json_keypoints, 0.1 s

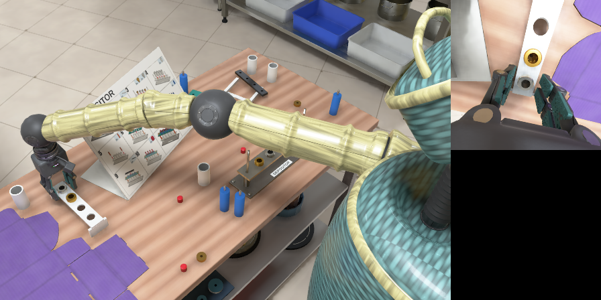R 942 226 61, 0 -1 -100, 4 100 -1, 49. Base. Camera 20 527 1106, 46 -52 -72, -73 -68 2
{"arm": {"points": [941.6, 226.4, 180.6, 940.6, 191.4, 60.8, 943.2, 259.8, 60.4]}, "base": [0.0, 0.0, 0.000]}

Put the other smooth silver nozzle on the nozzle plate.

{"arm": {"points": [941.7, 226.5, 180.3, 941.5, 211.4, 60.4, 942.6, 239.8, 60.2]}}
